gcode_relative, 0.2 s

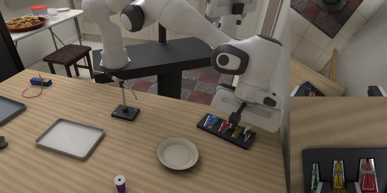R 800 -39 26, 16 -21 -96, -81 -58 0, 22. L 448 94 250, 0 0 -100, 0 100 0, 80. Camera 1223 -423 514, -80 16 -57, 23 97 -5

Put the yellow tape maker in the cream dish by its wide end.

T1 G91 G1 X0.0 Y0.0 Z0.0 A0.0 B0.0 C0.0 S14.8
